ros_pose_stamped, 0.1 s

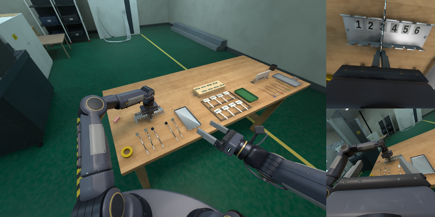R 373 -115 296, 60 80 -7, 72 -57 -40, 110. L 604 197 33, 0 0 -100, 58 -81 0, 5. Camera 53 13 702, 70 11 -71, 16 -99 0
right_pose: {position: {x: 0.3735, y: -0.1145, z: 0.2965}, orientation: {x: -0.708, y: -0.187, z: -0.534, w: 0.423}}
right_gripper: {position: 0.1100}
left_pose: {position: {x: 0.6045, y: 0.1970, z: 0.0332}, orientation: {x: 0.952, y: 0.306, z: 0.000, w: 0.001}}
left_gripper: {position: 0.0045}

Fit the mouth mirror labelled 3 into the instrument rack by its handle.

right_pose: {position: {x: 0.3736, y: -0.1145, z: 0.2964}, orientation: {x: -0.707, y: -0.187, z: -0.535, w: 0.423}}
left_pose: {position: {x: 0.6046, y: 0.1969, z: 0.0334}, orientation: {x: 0.953, y: 0.301, z: 0.000, w: 0.001}}
left_gripper: {position: 0.0205}
